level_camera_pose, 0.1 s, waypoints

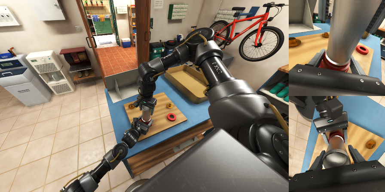R 13 521 408, 0 100 0, -87 0 49, 71. L 18 618 415, 48 25 84, 87 0 -50, 73. Base. Camera 1506, 0 69 73, 100 0 0
R503630352500600500413500549071 L504655354548525584587500450073 B500500500

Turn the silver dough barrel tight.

R503630352500600500436500576058 L504655354548526583586500450063 B501500500
